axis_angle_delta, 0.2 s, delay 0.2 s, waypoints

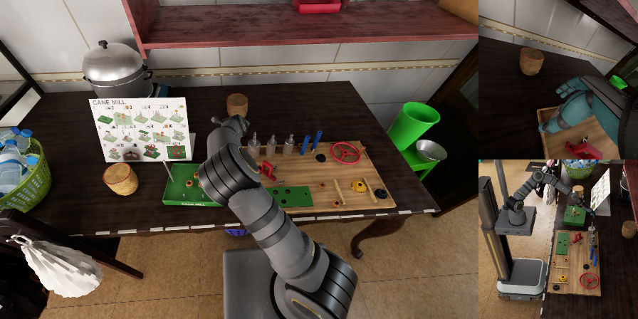R 632 120 927, 27 24 -93, 74 -67 4, 65, tips 13 0 105, 18 78 105, 3 78 105. Base. Camera 15 154 1542, 61 -4 -79, -7 -100 0

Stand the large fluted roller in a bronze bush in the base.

position: 1.4 -7.4 -3.8; rotation: 0.50 -0.33 -0.80 14.1; gripper: 6.5; thumb: 0.0 0.0 0.0; index: 0.0 0.0 0.0; middle: 0.0 0.0 0.0
base: 0.1 0.0 0.0
